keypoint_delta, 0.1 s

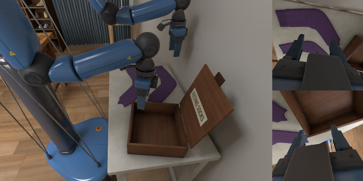R 34 391 389, 0 100 -1, -24 -1 -97, 67. L 204 320 681, 6 100 0, 11 -1 -99, 67. Base. Camera 539, 1 66 75, 100 -1 0

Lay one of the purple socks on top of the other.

R524506543503500496497501508 L492530535505499506502499496 B500500500
